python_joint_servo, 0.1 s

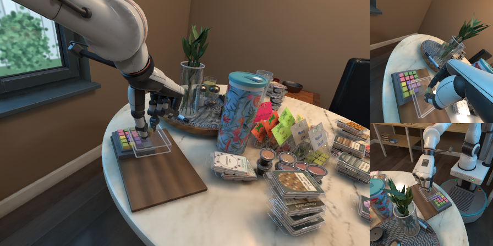R joints 15 1 115 21 41 -63, 598 -56 100, 0 0 -100, 96 27 0, 6, tips 22 47 177, 22 85 178, 10 64 89, -15 61 79, -31 60 72. Torso joints 322. Camera 268 -424 401, 70 53 -49, 65 -75 11
arm.servo_j([0.263, 0.011, 2.012, 0.372, 0.715, -1.101])
arm.gripper.move(0.006)
arm.move_thumb(0.022, 0.047, 0.177)
arm.move_index(0.022, 0.085, 0.178)
arm.move_middle(0.010, 0.064, 0.089)
arm.move_ring(-0.015, 0.061, 0.079)
arm.move_little(-0.031, 0.060, 0.072)
torso.move(0.322)

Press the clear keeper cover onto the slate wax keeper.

arm.servo_j([0.181, -0.015, 2.040, 0.340, 0.672, -0.984])
arm.gripper.move(0.000)
arm.move_thumb(0.023, 0.063, 0.172)
arm.move_index(0.024, 0.070, 0.173)
arm.move_little(-0.030, 0.059, 0.072)
